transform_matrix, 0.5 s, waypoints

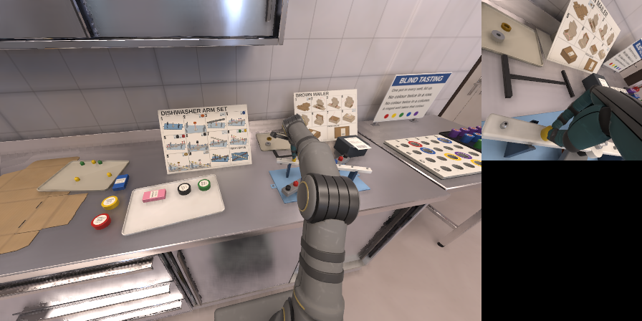R 582 -212 119, 1 -1 -100, 62 -79 1, 0, tips 13 32 104, 14 46 105, 5 37 60. Base. Camera 23 142 565, 78 -16 -61, -20 -98 0
matrix: 0.788 0.616 0.005 0.582 0.616 -0.788 -0.010 -0.212 -0.002 0.011 -1.000 0.119; gripper: 0.000; thumb: 0.013 0.032 0.104; index: 0.014 0.046 0.105; middle: 0.005 0.037 0.060
base: 0.000 0.000 0.000

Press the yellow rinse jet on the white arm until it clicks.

matrix: 0.788 0.616 -0.002 0.582 0.616 -0.788 -0.006 -0.206 -0.006 0.003 -1.000 0.134; thumb: 0.013 0.037 0.103; index: 0.014 0.041 0.103; middle: 0.005 0.037 0.058
